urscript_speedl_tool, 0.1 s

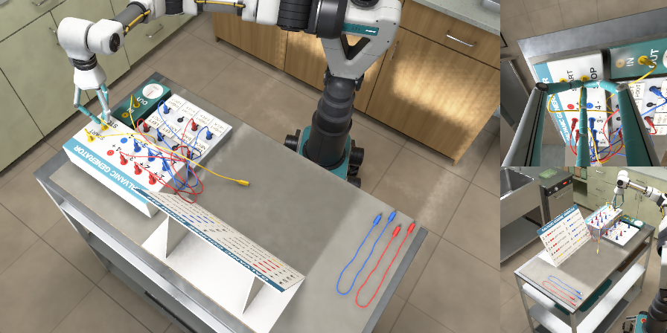R -436 1022 833, -4 99 -13, 97 7 24, 3, tips 0 -9 199, 6 3 197, -7 4 199. Base. Camera 1157, 1 84 55, 100 -1 0

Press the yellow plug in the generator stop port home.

speedl(in_tool([-0.007, -0.006, -0.018, 0.00, 0.00, 0.00]), a=5)
rq_move(223)
set_thumb([0.000, -0.023, 0.003])
set_index([0.023, 0.012, 0.004])
set_middle([-0.018, 0.011, 0.004])
set_base([-0.001, -0.003, 0.00])
